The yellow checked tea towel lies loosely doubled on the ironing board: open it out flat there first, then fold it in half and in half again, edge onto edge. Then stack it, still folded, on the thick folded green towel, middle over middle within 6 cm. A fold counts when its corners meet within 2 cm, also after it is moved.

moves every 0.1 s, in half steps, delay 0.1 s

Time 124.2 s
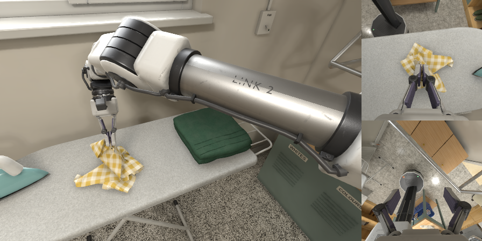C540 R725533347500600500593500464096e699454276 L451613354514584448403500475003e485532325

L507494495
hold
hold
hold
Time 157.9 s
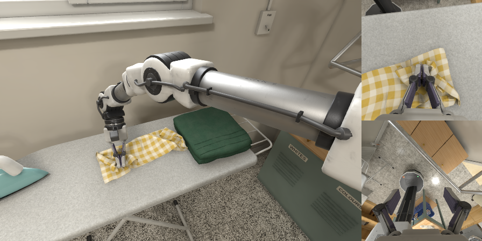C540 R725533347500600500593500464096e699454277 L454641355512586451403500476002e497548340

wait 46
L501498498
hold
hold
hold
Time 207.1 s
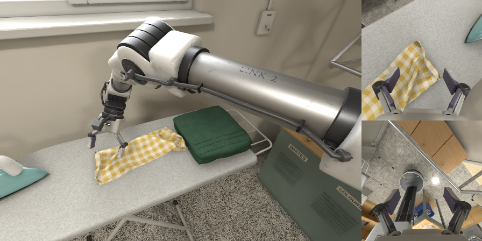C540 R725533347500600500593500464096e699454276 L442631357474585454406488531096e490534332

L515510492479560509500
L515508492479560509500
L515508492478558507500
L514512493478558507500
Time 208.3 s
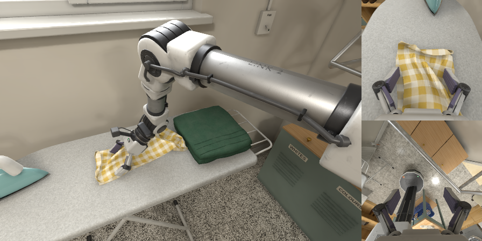C540 R725533347500600500593500464096e699454277 L448643356432567470459500591096e497536340

L451498465495500512500
L449498464495498512500
L448498463495498512500
L451498465495500509500
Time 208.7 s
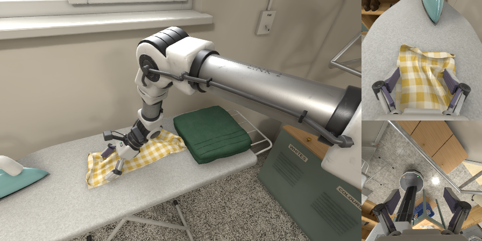C540 R725533347500600500593500464096e699454277 L439643350428561468459500591096e496538339

L469498475
hold
L497498492
L498498493500498500500
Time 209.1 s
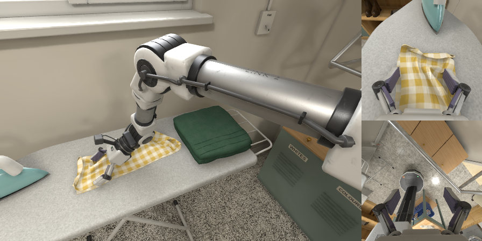C540 R725533347500600500593500464096e699454277 L433643346425558467460500592096e495540338

hold
hold
L500470494508474499500
L502444494515450498500
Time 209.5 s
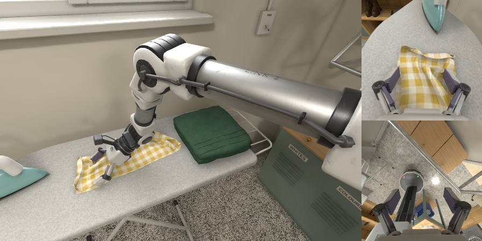C540 R725533347500600500593500464096e699454277 L433643346425558467459500591096e495540338

L513436503521436494500
L526444512521434494500
L540456527520434496500
L551468539520436496500
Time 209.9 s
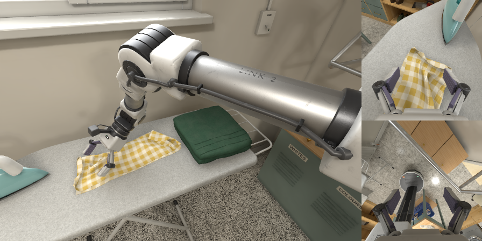C540 R725533347500600500593500464096e699454276 L435633347444565449428491569096e491535333

L554476547521436494500
L554478547521436494500
L553478546521438494500
L556478546521436494500
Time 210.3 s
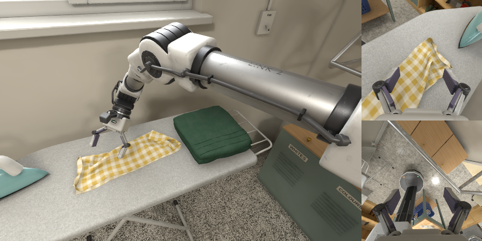C540 R725533348500600500593500464096e699454277 L445628357471574440405487529096e498537342

L556476549522436493500
L556476549521436494500
L554476547521438494500
L556478546521438494500
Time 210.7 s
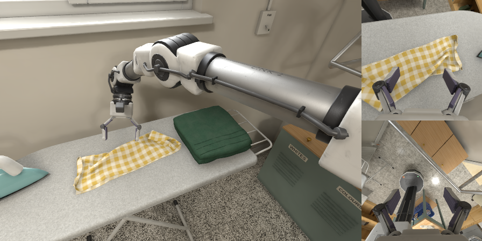C540 R725533347500600500593500464096e699454276 L455624368500584445402489483096e502542345

L554476544522436493500
L550476541521440494500
L533482526514460496500
hold
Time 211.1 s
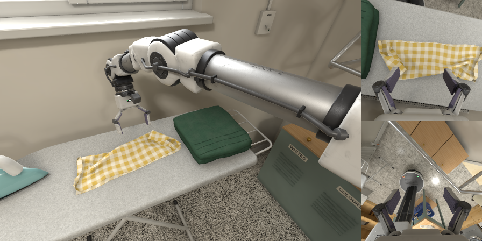C540 R725533347500600500593500464096e699454276 L466621379523590463418498443096e500538344

hold
L502496494
hold
hold
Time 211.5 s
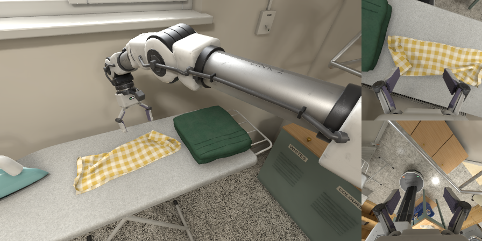C540 R725533347500600500593500464096e699454276 L467620380527591467422500437096e500537343

L482506479500524500460
L461518466500550500460
L450524459500564500460
L449524461500566500460
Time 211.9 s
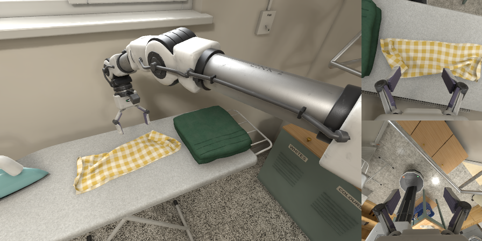C540 R725533347500600500593500464096e699454276 L463622377521591463413500450084e500540343

L452522461500566500462
L452522461502564501500
L451522462502566501500
L449522461502566501500
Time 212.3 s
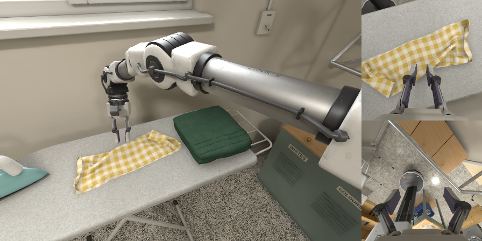C540 R725533347500600500593500464096e699454276 L453627370503591458400501494022e498540342

L448522462500566500500
L452524466500562500500
L461528471500550503500
L476530479502534501500
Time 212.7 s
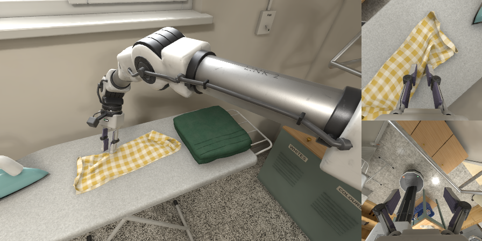C540 R725533347500600500593500464096e699454276 L442633363485591461408502539022e494538337

L489534488502518501500
L498534496
L501522498
hold
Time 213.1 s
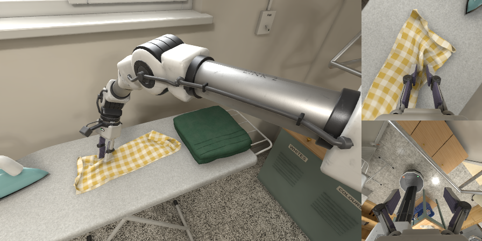C540 R725533347500600500593500464096e699454277 L438640361478591464415501553022e495541338

hold
hold
hold
L487506502500500500534
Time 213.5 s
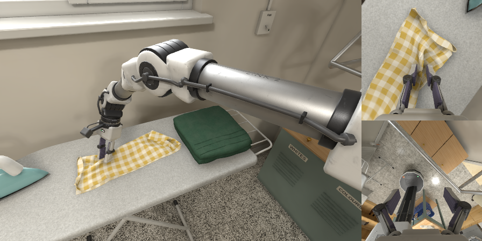C540 R725533347500600500593500464096e699454277 L438641361478591464415501553022e496543339

L475508507
L478510510
L490504505503496500500
L500482500508474499500
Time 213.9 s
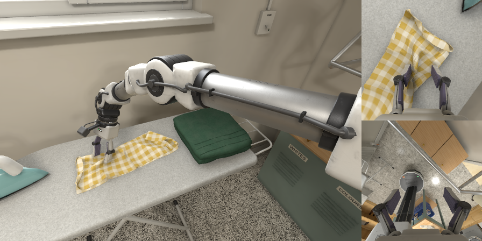C540 R725533347500600500593500464096e699454277 L435642362478590463416501554056e498551340

L503462497514450502497
L503446497516438500490
L504442495517438499503
L504442495517438499500
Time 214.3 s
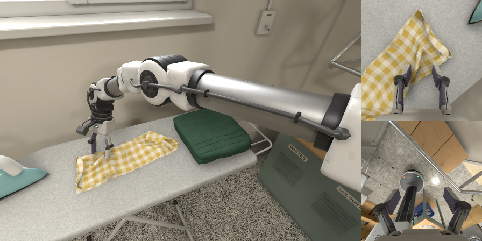C540 R725533347500600500593500464096e699454276 L434636363489593466404498528046e496549338

L502444494515436498500
L498444496515438498500
L495448496514442499500
L500468494508462499500
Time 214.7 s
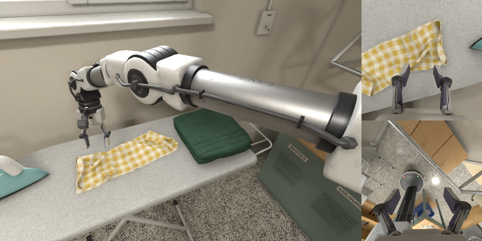C540 R725533347500600500593500464096e699454276 L434625363503597475401499483056e490543332

hold
L507494495
hold
hold
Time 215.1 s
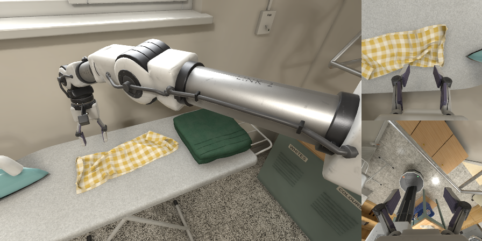C540 R725533347500600500593500464096e699454277 L433621363507598479406500467056e488541330

hold
hold
hold
L504496493
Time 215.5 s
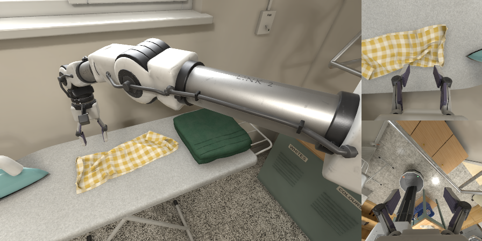C540 R725533347500600500593500464096e699454276 L433621363507598479406500467056e488541330

hold
hold
hold
L503504487494522500479
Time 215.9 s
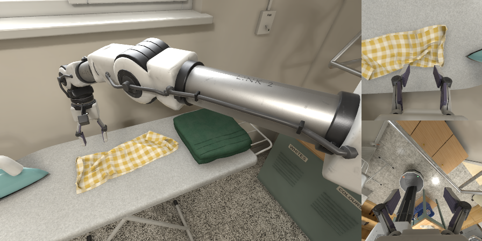C540 R725533347500600500593500464096e699454277 L433621363507598479406500467056e488540329

L504514480487544502500
L504520477483556504500
L503520479483558504500
L501520477485556502500
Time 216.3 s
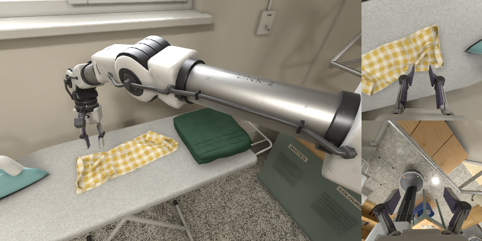C540 R725533347500600500593500464096e699454277 L433624360500596471400497491035e489539330

L501520477485556502500
L501520477485556505500
L501520477485556505500
L501520480483556504500
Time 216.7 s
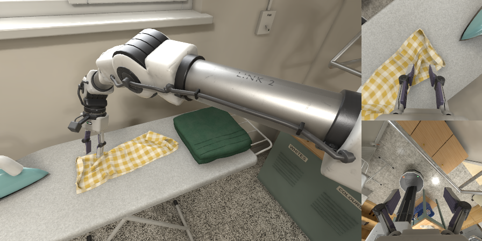C540 R725533347500600500593500464096e699454276 L432630357484592463405497532035e488537329

L501522480485554502500
L500526484489540504500
L501530487493524502500
L502530491497512500500
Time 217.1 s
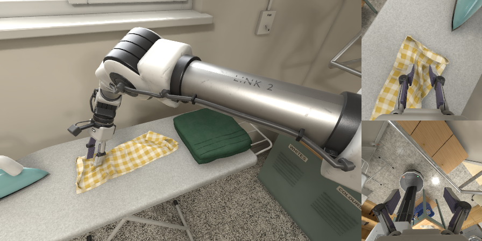C540 R725533347500600500593500464096e699454277 L432635354469587463423500563035e486536326

L504530495500504500500
L503518497
L503504497
L503502497501500498497
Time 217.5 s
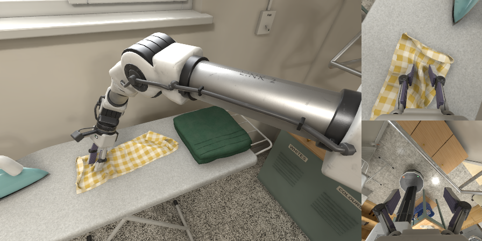C540 R725533347500600500593500464096e699454277 L432641353466586463426501567035e491539333

L501502496501498498490
L501502496500498500505
L502502494500500500509
hold
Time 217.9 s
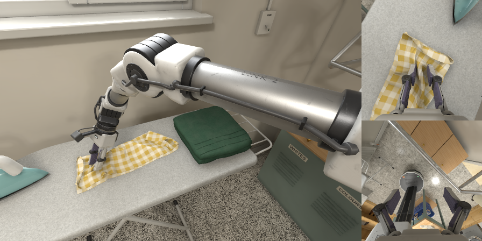C540 R725533347500600500593500464096e699454277 L432641353467587463426501567026e491540333

hold
hold
hold
L506502487500498500521
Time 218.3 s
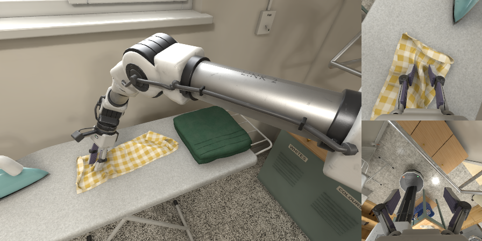C540 R725533347500600500593500464096e699454277 L432641353466587463426501568034e491539333

L514504481
L513504482
L506498490503496500500
L504482493510476495500
